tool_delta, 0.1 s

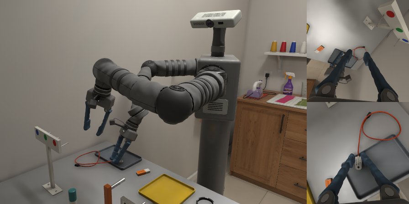R -175 563 1000, -43 87 -25, -45 4 89, 20. L -235 361 882, -28 95 16, -92 -31 23, 40. Camera 593, 0 27 96, 100 -1 0

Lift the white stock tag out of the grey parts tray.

R510498485500499508480 L500500500
